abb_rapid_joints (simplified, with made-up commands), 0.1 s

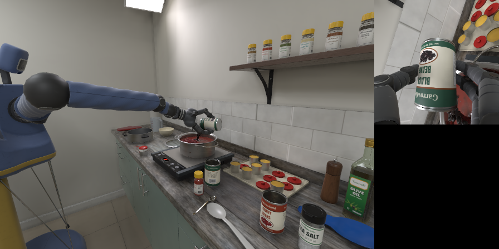R joints 57 111 -67 100 -20 -30 -87, 599 -1076 249, 66 -66 -36, -50 -3 -86, 64, tips 0 -43 176, 15 44 178, -15 42 178. Torso joints 662. Base. Camera -325 -1437 468, 85 48 -22, 49 -87 -3
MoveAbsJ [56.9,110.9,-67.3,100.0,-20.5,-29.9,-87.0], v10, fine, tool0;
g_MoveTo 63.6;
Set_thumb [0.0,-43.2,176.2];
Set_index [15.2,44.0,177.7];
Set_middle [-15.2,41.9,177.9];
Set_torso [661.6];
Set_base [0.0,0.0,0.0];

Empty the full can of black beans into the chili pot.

MoveAbsJ [54.6,111.5,-70.4,102.4,-8.8,-34.1,-103.5], v150, fine, tool0;
g_MoveTo 49.1;
Set_thumb [0.0,-3.6,163.3];
Set_index [15.2,10.9,169.7];
Set_middle [-15.2,10.1,169.9];
Set_torso [663.3];
Set_base [0.0,-0.1,0.0];
